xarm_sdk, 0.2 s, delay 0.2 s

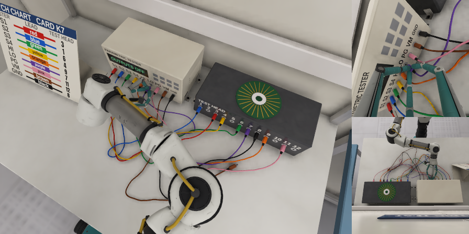R 736 34 58, 77 -3 -63, -63 11 -77, 6, tips 0 -6 197, 11 4 199, -10 3 199. Base. Camera 386 -288 724, 40 21 -89, 47 -88 0
arm.set_servo_cartesian([735.5, 34.4, 57.9, -129.5, 3.8, -95.3])
arm.set_gripper_position(28)
arm.move_thumb(0.0, -5.9, 196.8)
arm.move_index(10.5, 3.8, 198.9)
arm.move_middle(-10.3, 2.9, 199.2)
base.move(0.0, 0.0, 0.0)

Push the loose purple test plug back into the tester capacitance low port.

arm.set_servo_cartesian([745.9, 33.7, 57.1, -129.4, 4.0, -95.1])
arm.set_gripper_position(0)
arm.move_thumb(0.0, 0.0, 194.6)
arm.move_index(-5.8, -3.1, 192.5)
arm.move_middle(5.9, -3.5, 193.0)
base.move(0.0, 0.1, 0.0)
